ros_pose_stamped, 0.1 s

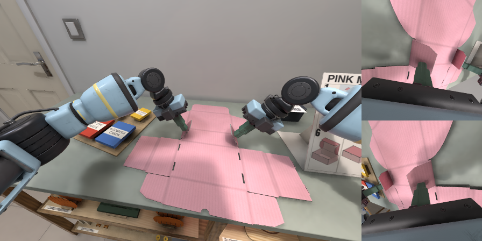R 600 -152 61, 11 49 -86, -8 -86 -50, 0. L 615 45 59, 3 -50 -87, -8 -86 50, 0. Base. Camera 231 11 380, 79 10 -60, 12 -99 0
right_pose: {position: {x: 0.6004, y: -0.1519, z: 0.0608}, orientation: {x: -0.964, y: 0.052, z: -0.044, w: 0.257}}
right_gripper: {position: 0.0000}
left_pose: {position: {x: 0.6146, y: 0.0452, z: 0.0590}, orientation: {x: 0.965, y: -0.035, z: 0.023, w: 0.258}}
left_gripper: {position: 0.0000}
base: {forward: 0.0000, left: 0.0000, turn_left: 0.000}

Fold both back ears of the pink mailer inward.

right_pose: {position: {x: 0.6028, y: -0.1292, z: 0.0432}, orientation: {x: -0.964, y: 0.044, z: -0.019, w: 0.260}}
right_gripper: {position: 0.0003}
left_pose: {position: {x: 0.6138, y: 0.0217, z: 0.0428}, orientation: {x: 0.965, y: -0.041, z: -0.004, w: 0.258}}
base: {forward: -0.0001, left: 0.0000, turn_left: 0.000}
